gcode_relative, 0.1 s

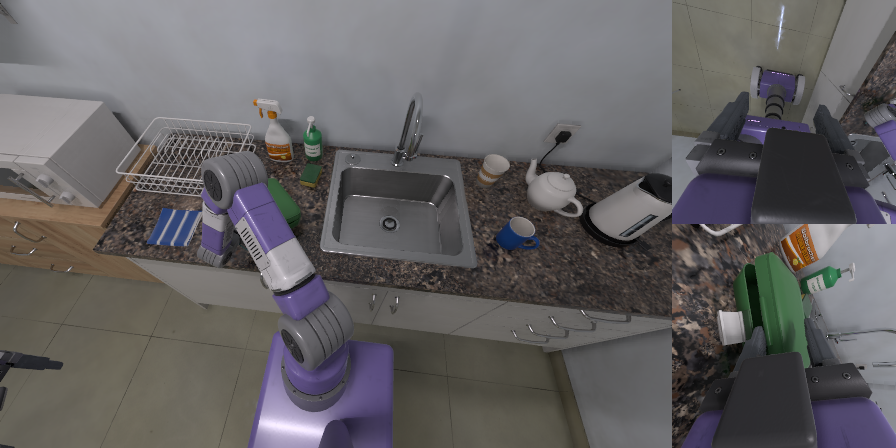R 309 -558 95, -15 -91 -39, -35 -32 88, 56. L 430 -3 368, 0 0 -100, 0 -100 0, 94. Camera -21 -69 842, 6 -53 -84, -99 -12 0

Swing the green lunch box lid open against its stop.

T1 G91 G1 X-4.6 Y-4.1 Z12.7 A1.5 B-1.1 C0.0 S56.0
